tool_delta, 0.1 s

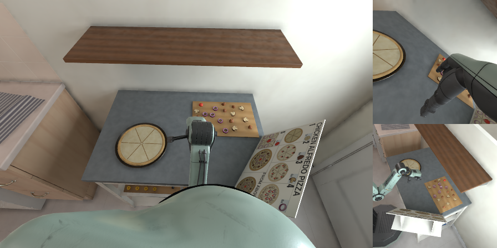R 26 641 392, 0 100 0, 1 0 100, 81, tips 19 -13 147, 20 120 150, 7 53 90, -13 48 80. Base. Head 26 54. Camera 772, 0 81 59, 100 0 0

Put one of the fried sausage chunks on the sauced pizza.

R495506502500500500499t500502501i499499500m500500500r500500500 B500500500
